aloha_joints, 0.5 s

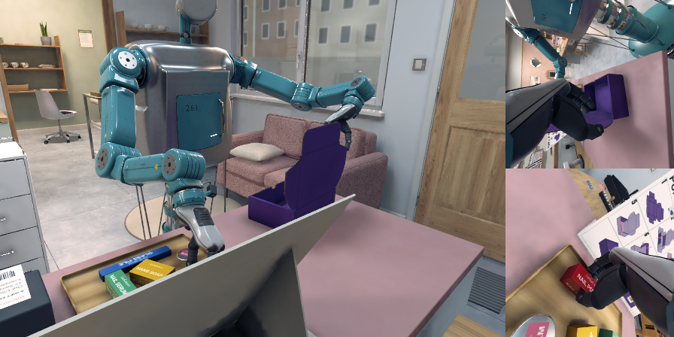R joints 36 23 -7 79 5 -71 6, 596 -406 830, -4 -26 -97, 99 -14 0, 29, tips 15 22 124, 22 65 126, 4 67 125. L joints 69 37 -47 69 104 -88 -121, 570 194 978, 44 -37 -82, 68 73 4, 36, tips 15 -21 124, 21 -73 125, 4 -73 125. Torso joints 306. Base. Camera 1012 -741 1223, -62 72 -31, 76 65 2
[1.200, 0.642, -0.819, 1.210, 1.822, -1.534, -2.104, 0.38, 0.015, -0.021, 0.124, 0.021, -0.073, 0.125, 0.004, -0.073, 0.125, 0.620, 0.403, -0.125, 1.387, 0.096, -1.243, 0.102, 0.30, 0.015, 0.022, 0.124, 0.022, 0.065, 0.126, 0.004, 0.067, 0.125, 0.306, 0.000, 0.000, 0.000]

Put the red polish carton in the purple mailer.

[1.199, 0.642, -0.819, 1.211, 1.822, -1.534, -2.104, 0.38, 0.015, -0.022, 0.124, 0.021, -0.073, 0.125, 0.004, -0.073, 0.125, 0.678, 0.466, -0.101, 1.539, 0.246, -1.406, -0.034, 0.15, 0.017, 0.043, 0.118, 0.021, 0.049, 0.121, 0.005, 0.060, 0.122, 0.306, 0.000, 0.000, 0.000]
